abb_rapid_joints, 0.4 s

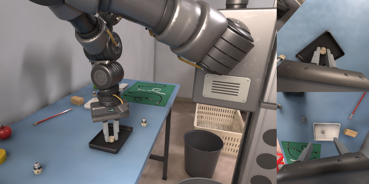R joints 118 -15 -117 70 -65 37 -117, 533 69 143, 0 0 -100, 91 41 0, 70. L joints -58 143 36 141 -49 -8 134, 355 298 24, 0 0 -100, 71 71 0, 19. Torso joints 595. Base. Camera 58 728 370, 40 -85 -35, -91 -42 0
T_ROB_R: MoveAbsJ [117.6,-15.1,-117.5,70.4,-65.3,36.6,-117.5], vmax, fine, tool0;
T_ROB_R: g_MoveTo 69.5;
T_ROB_L: MoveAbsJ [-58.3,142.7,35.6,140.8,-49.4,-7.5,133.7], vmax, fine, tool0;
T_ROB_L: g_MoveTo 19.1;
Set_torso [594.7];
Set_base [0.0,0.0,0.0];

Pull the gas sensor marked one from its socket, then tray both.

T_ROB_L: MoveAbsJ [-59.2,142.8,35.4,140.5,-49.1,-8.4,133.4], vmax, fine, tool0;
T_ROB_L: g_MoveTo 0.0;
